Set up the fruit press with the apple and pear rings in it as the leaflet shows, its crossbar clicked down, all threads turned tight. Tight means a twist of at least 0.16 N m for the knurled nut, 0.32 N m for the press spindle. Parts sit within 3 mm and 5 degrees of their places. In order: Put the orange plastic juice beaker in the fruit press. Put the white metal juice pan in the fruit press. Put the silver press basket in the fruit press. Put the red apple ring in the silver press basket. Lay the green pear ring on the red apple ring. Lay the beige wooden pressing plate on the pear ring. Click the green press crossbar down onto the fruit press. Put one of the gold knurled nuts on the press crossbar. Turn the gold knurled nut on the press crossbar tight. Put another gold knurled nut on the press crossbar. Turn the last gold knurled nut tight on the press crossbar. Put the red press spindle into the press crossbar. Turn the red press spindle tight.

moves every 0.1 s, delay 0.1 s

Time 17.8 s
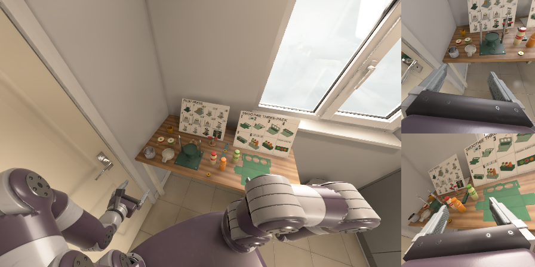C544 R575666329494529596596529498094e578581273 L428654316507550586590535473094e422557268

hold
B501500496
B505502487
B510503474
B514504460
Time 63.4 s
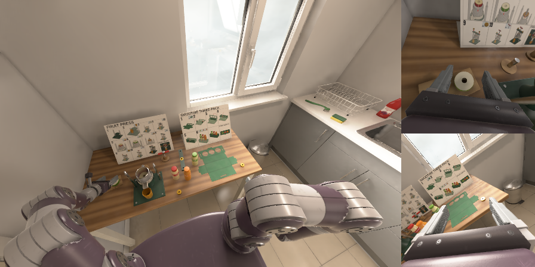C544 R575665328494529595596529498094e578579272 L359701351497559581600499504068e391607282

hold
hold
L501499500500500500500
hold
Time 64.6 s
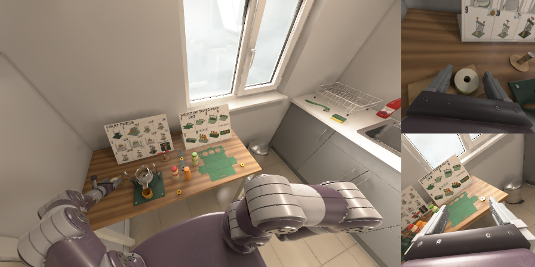C544 R575665328494529595596529498094e578579272 L359711354497558581600500504072e390619284

hold
hold
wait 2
L500499499500500500478
hold
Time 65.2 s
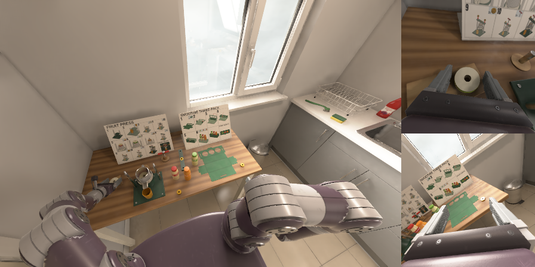C544 R575665328494529595596529498094e578579272 L358712354497558581600500504072e390620284

hold
hold
hold
hold
L501499500500500500496
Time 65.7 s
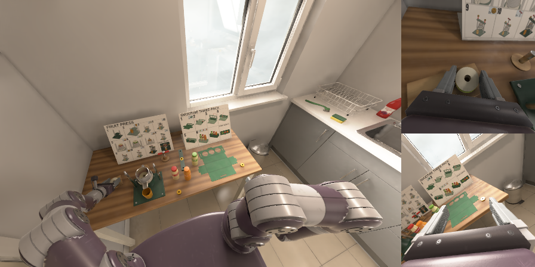C544 R575665328494529595596529498094e578579272 L358712354497558581600500504053e390620284

L501496500
L501482499
L503465499
L512451500500500500500
L521443500
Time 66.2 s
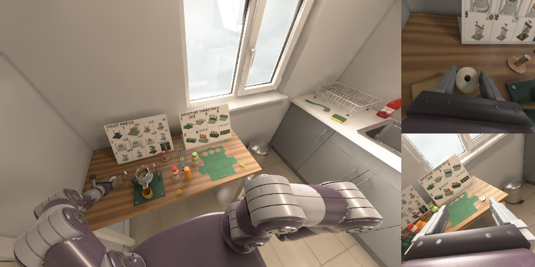C545 R575665328494529595596529498094e578579272 L359705353496558581600500505053e391613284

L527439500500500500500
L529440500500500499500
L529441500500500499500
L529441500
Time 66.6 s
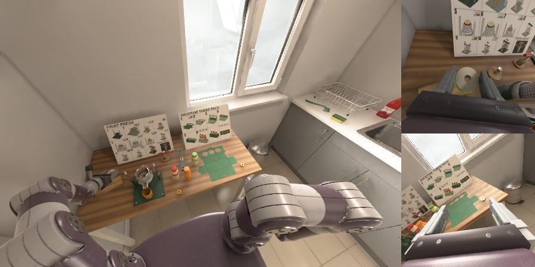C544 R575665329494529596596529498094e578579272 L368682353495558581600501506053e399589282

L533444500
L538449500
L546465500
L553483500
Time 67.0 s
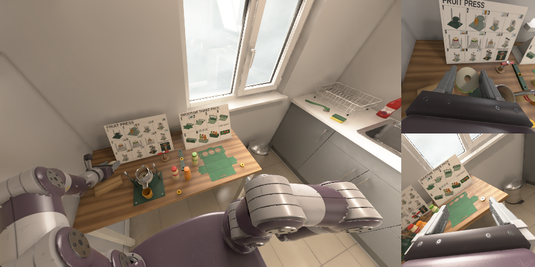C544 R575665329494529596596529498094e578579273 L382659353494558581600501507053e413569277

L557499500
L556510499500502499500
L547528499
L535542499500502500500
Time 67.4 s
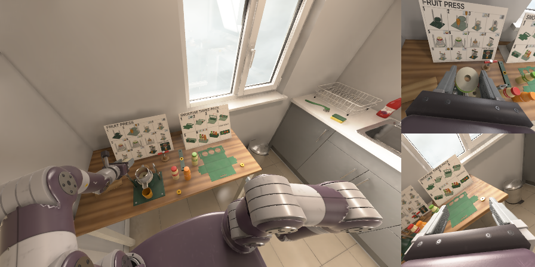C544 R574665329494529596596529497094e577579273 L404656353495558581600500506053e426565274

L520543499
L508533499500501500500
L502518499
L500506498
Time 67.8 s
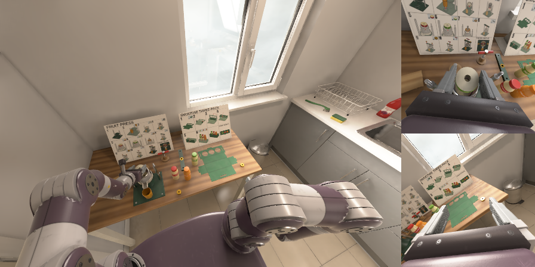C544 R575665328494529595596529498094e577579272 L414672353497558581600500504053e428576279

hold
L500499499
L500500500
L500504500
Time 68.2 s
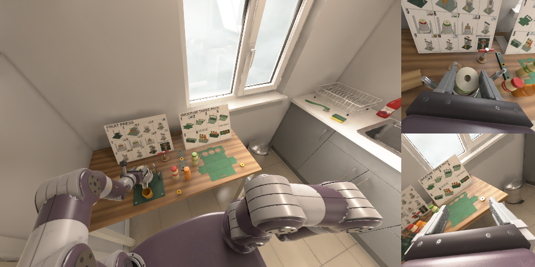C544 R575665329494529596596529498094e577579273 L414674353497558581600500504053e428577280

L500508499
L499509499
L499507499
L500505499
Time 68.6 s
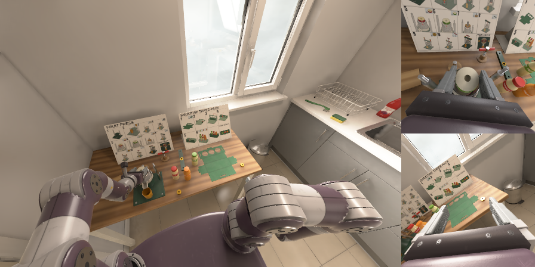C544 R575665328494529595596529498094e577579272 L414676353497558581600500504053e427579281

L500503500
hold
hold
L499500499
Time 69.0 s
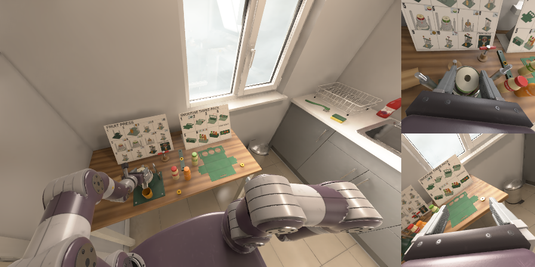C544 R575665328494529595596529498094e577579273 L414678353497558581600500504053e427581282

hold
L500500499500500500515
hold
hold
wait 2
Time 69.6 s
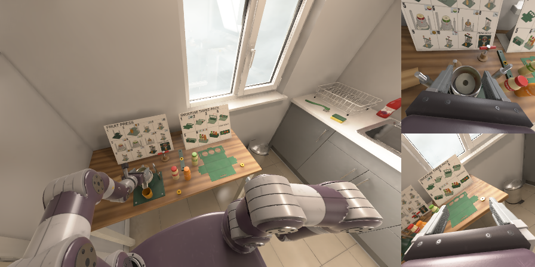C544 R575665328494529596596529498094e577579273 L414678352497558581600500504068e427581282

hold
L499483500
L499467500500502500500
L498461498498512500500
L496466496496522500500
L492477494495530501500
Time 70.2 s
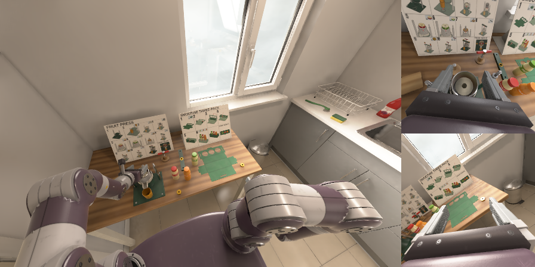C544 R574665329493529596596529498094e577579273 L414668352502559581600501497068e427572278

L491490493494534501500
L490497491494535502500
L490500490494534502500
L492501491495528502500
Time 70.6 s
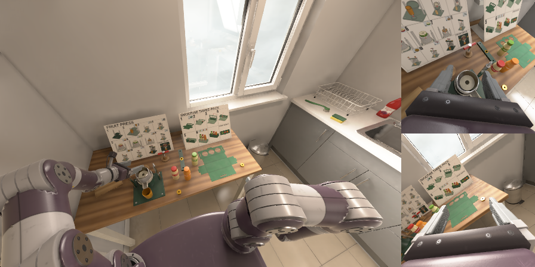C544 R575665328493529596596529498094e578579272 L411662349535565567589501454068e415567280

L495502492497520502500
L498501495499511501500
L499500498
hold
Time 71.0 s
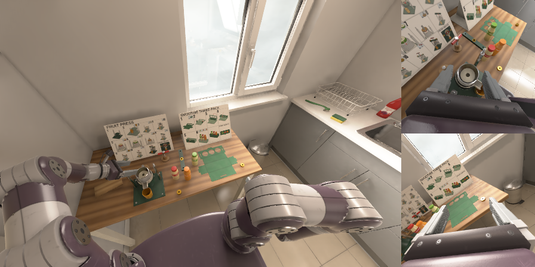C544 R575665328493529595596529498094e578579272 L409663346551569551571500429068e409570283

hold
B501500500
B509500500
B524500500
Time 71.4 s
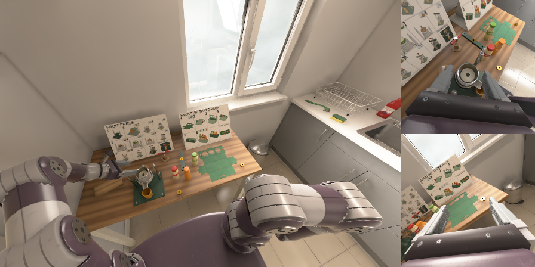C544 R575665329494529596596529498094e578579273 L409662347551569551570500429068e408570284

B540500500
L498503507499500500500 B550499500
L498503506 B553499499
B549499499
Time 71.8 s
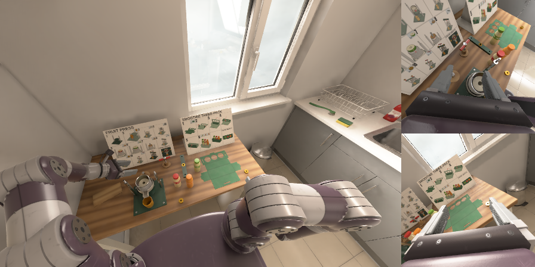C544 R574665329493529595596529498094e578579271 L409663347551569551570500429068e409570282

B538500500
B521500500
hold
hold
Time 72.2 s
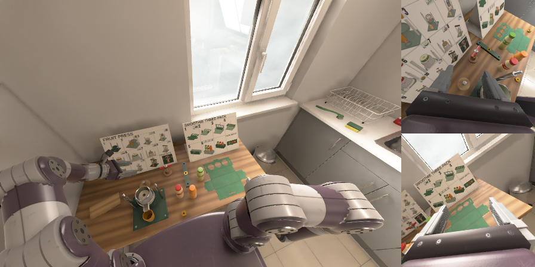C545 R575665327494529595596529497094e579579269 L409663345551570550570500429068e410570280

hold
hold
hold
hold
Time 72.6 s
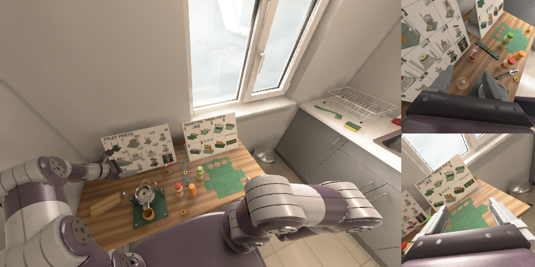C544 R574665329493529596596529498094e577579273 L409662347551569551570500429068e408570284

hold
hold
L501513498500500500482
L501529499
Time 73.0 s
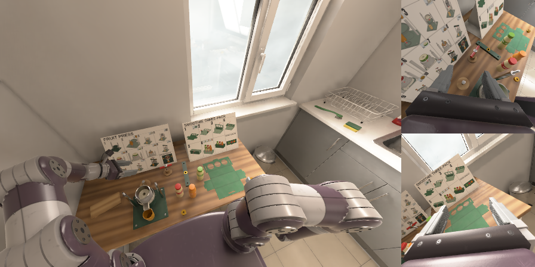C544 R575665329494529596596529498094e578579273 L409663347551569551570500429067e408570284

L501543500
L501550500
L501554499
L501552499
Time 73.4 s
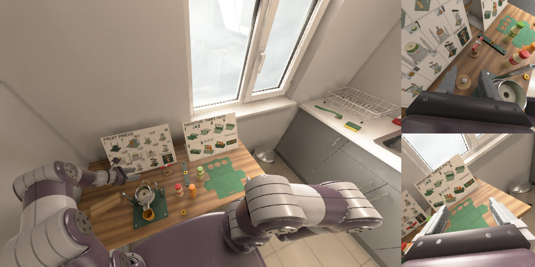C545 R575665328494529595596529498094e578579272 L409681347552569550570499429050e405581288

L501542499501500501500
L500529499
L500515499
hold
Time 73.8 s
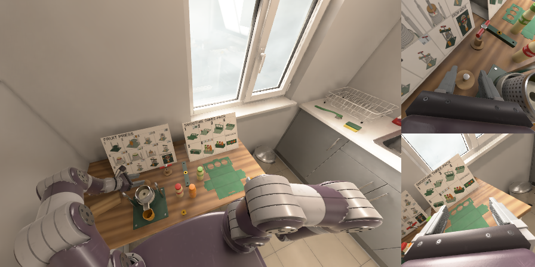C545 R575665328494529595596529498094e578579272 L410697346552569550570500428050e401596292

hold
hold
L500499499
L501500500
L504505503
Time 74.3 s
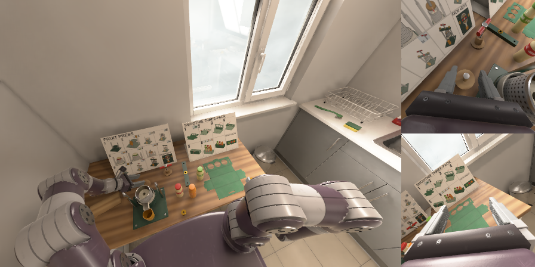C544 R575665328494529595596529498094e578579272 L409698346551569551570500429050e401597292

L506512505
L505520505499500500500
L503525502
L501523500
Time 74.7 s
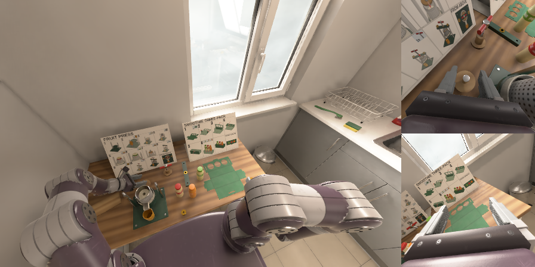C544 R575665328494529595596529498094e578579272 L411703348552569550570500428050e402602294

L500516499
L500508499
hold
hold
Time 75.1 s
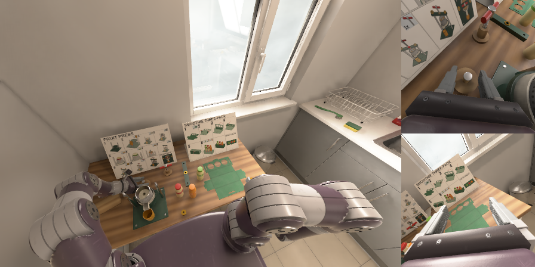C545 R575665328494529595596529498094e578579272 L412710348552570550570499428050e402608295

hold
L499499500500500500460
L499499500500500500460
L500499499500500500460
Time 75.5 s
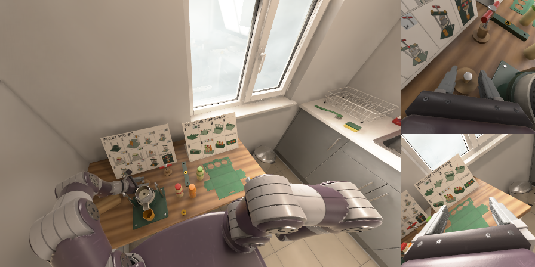C544 R575665328494529595596529498094e578579272 L412710349551570550570500429035e401608295

L501499499500500500480
hold
hold
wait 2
L499483499
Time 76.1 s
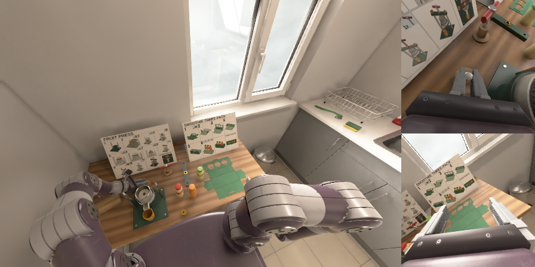C544 R575665328494529595596529498094e578579272 L412710348551570550570499429017e402608295

L499465499
L500449500
L502441499
L502437496500499499500
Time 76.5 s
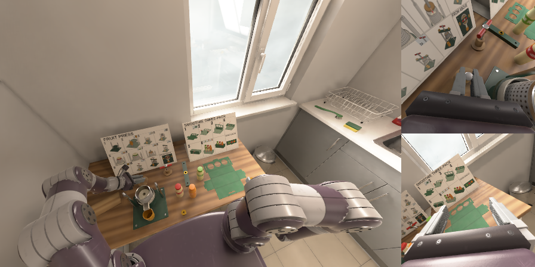C545 R575665328494529596596529498094e578579272 L412695349551570550570500429017e403597293

L503438493500497499500
L507442484500492499500
L511450474500486499500
L514465464500480499500
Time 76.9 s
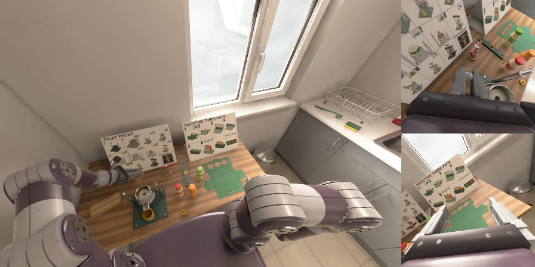C545 R575665328494529595596529498094e578579272 L413671344546570555577500436017e409575285

L516480458500477499500
L517492454500475499500
Re499500500 L517499453499475499500e528483468
L514507461499480500500e518491481
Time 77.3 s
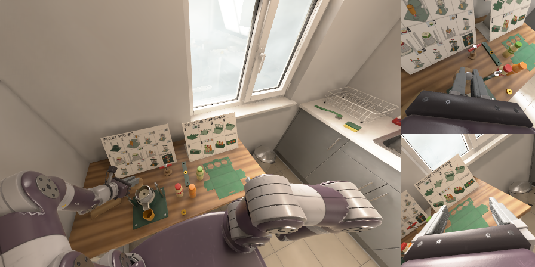C544 R575665329494529596596529498094e577579273 L419663327525569568594500465017e421561269

L510514472499486500500e507501494
L505519484499492500500e498509505
L501519493499496500500e492511511
L500513497e493508509
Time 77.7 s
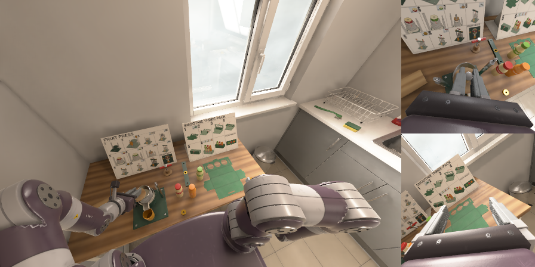C544 R574665329494529596596529498094e577580273 L423669317512569571598500483017e425561265

Le497503503
hold
hold
L501499504
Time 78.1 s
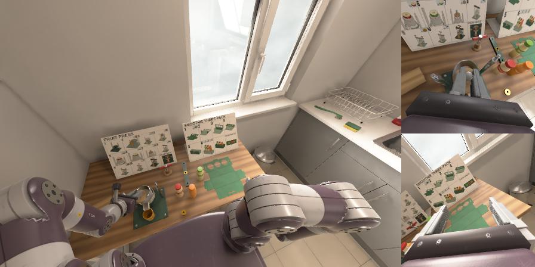C544 R575665329494529596596529498094e577580273 L423672317512570571599500483017e423563267

L502499510
L502500514
L502500515
L502502511
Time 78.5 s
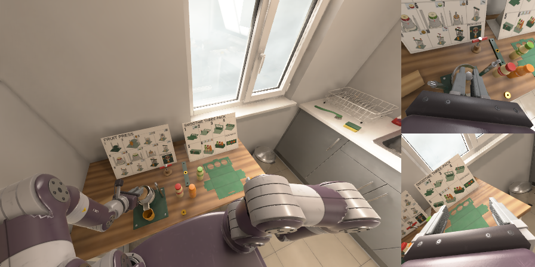C544 R575665329494529596596529498094e577580273 L424672321512570571599500483017e425564269

L501503506
hold
hold
hold
L499500500
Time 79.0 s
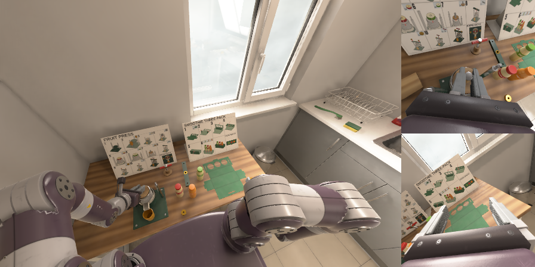C544 R575665329494529596596529498094e577580273 L425673324512570571599500483017e425565271

L499502500
L499504500
L500505500
L500505499
L500505499
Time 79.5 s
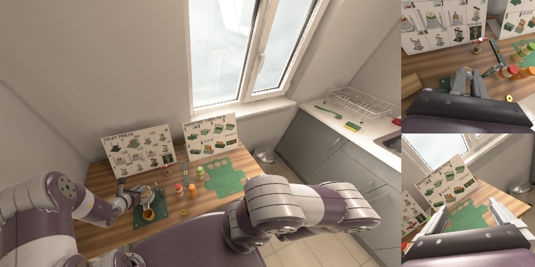C544 R575665329494529596596529498094e577580273 L424674324512570571599500483017e425566272

L500505499
L500505500
L500506500
L499506499
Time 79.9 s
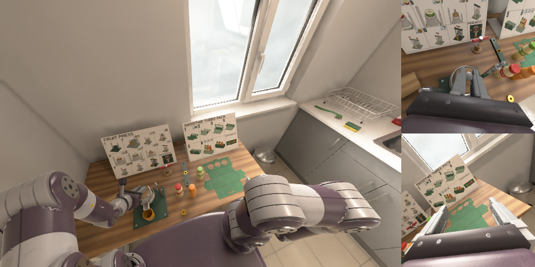C544 R575665329494529596596529498094e577580273 L424677324512570571599500483016e424568273

L499505499
L500504500
L500503500
L500503500
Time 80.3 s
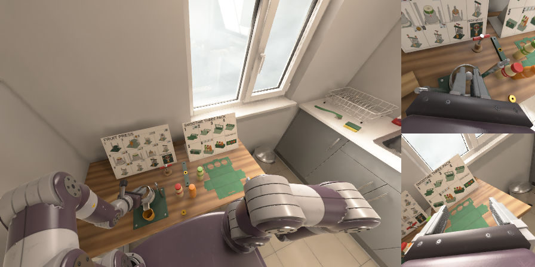C544 R575665329494529596596529498094e577580273 L425679324512570571599500483016e423571274

hold
hold
hold
L499500499500500500513
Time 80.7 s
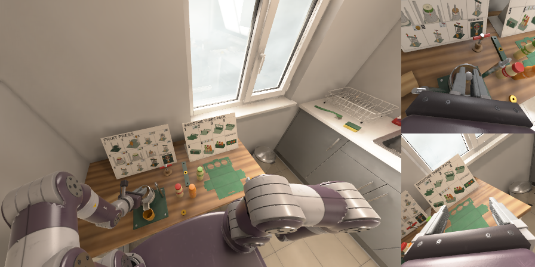C544 R575665329494529596596529498094e577580273 L425680324512570571599500483016e423571275

hold
hold
hold
L500491500
L500474500
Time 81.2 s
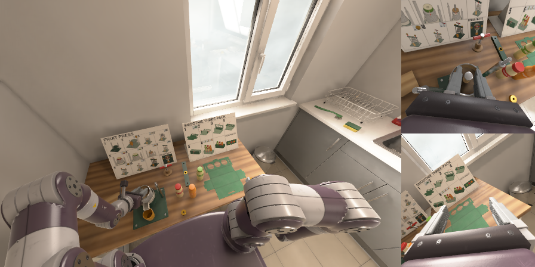C544 R575665329494529596596529498094e577580273 L424680324512570571599500483029e423572275

L500471500
L500484499
L500496500
hold
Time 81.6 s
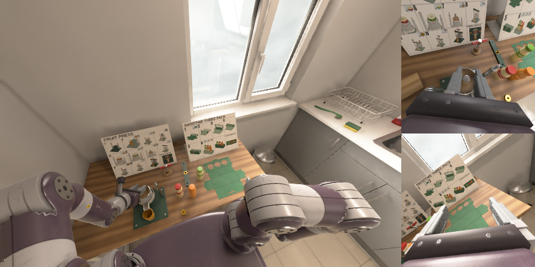C544 R574665329493529596596529498094e577580273 L424671324511570571599500484029e425564271

hold
hold
L505481503497507500513
L511465507494515501500
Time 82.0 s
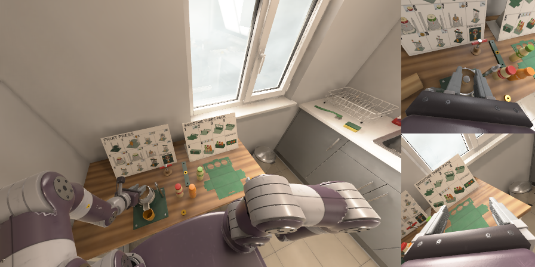C544 R575665328494529596596529498094e577580273 L425672324512570571599500483029e426564270

L518466512491523503500
L522477514488530505500
L523487516487534507500
L522494516488534508500
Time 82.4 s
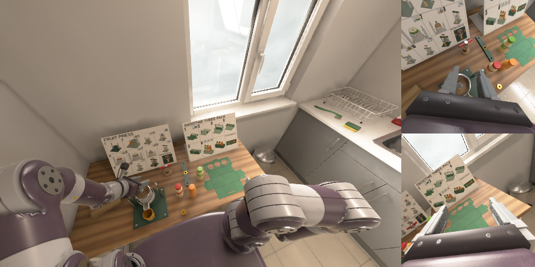C544 R574665329494529596596529498094e577580273 L431659328528578555589500455042e429551271

L522498515489534509500
L522498515490534511500
L521499515492534512500
L520500515494534513500
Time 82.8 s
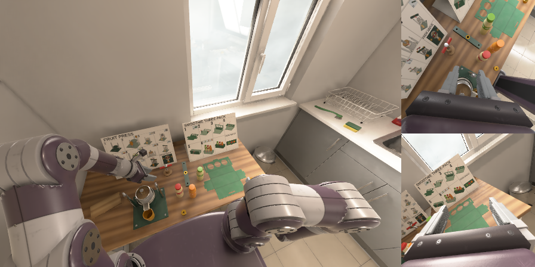C545 R575665328494529596596529498094e577580272 L441658333536590525557500418042e432549282

L519505515495533514500
L519511516497533515500
L518521517499533515500
L518529518501533515500
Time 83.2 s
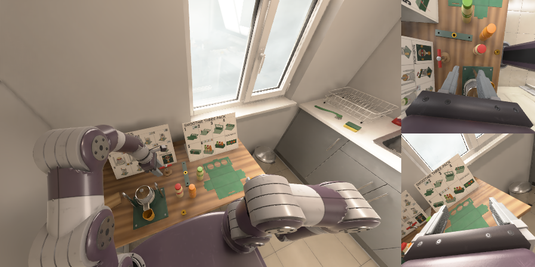C544 R575665328494529595596529497094e577580272 L449660340522597503512500401042e440553292

L519535519502533514500
L519537520504533512500
L521539521504535507500
L523541522502536502500
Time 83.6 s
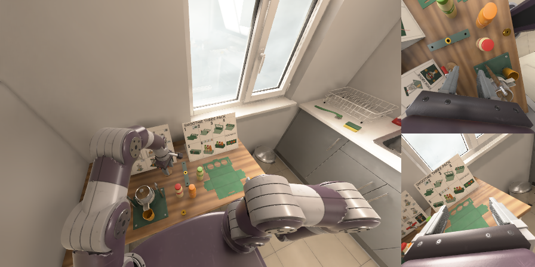C545 R574665328494529595596529497094e577580272 L456674349502600498465499406042e451565303

L524542522501537500500
L525543523501537499500
L525544523502537499500
L524544522502535499500
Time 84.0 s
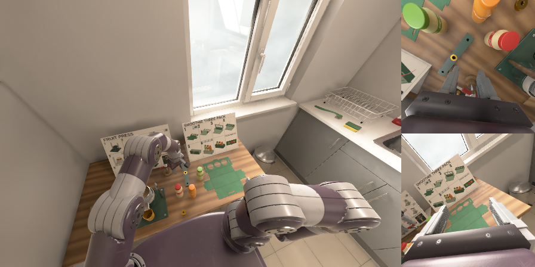C545 R574665328494529595596529497094e577580272 L467692358499600499422499437042e459583313

L520537517501528499500
L513527511501520499500
L506515505501510499500
hold
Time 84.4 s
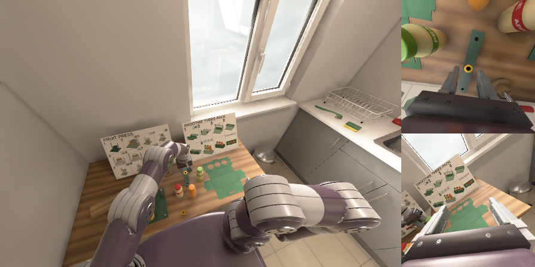C545 R574666328494529595596529497094e577580272 L475707366499600499404499474042e464602317

hold
L499499499501500500500
hold
hold
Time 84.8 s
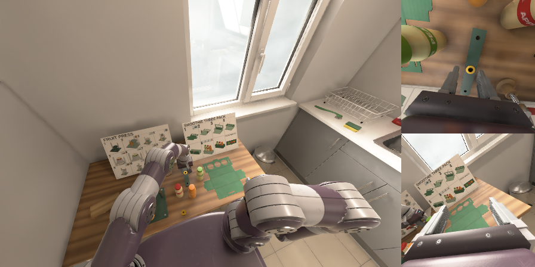C545 R574665328494529595596529498094e577580272 L476709366500600500403500476042e464604318

L497503499
L494509499
L494515499500501499500
L496518499
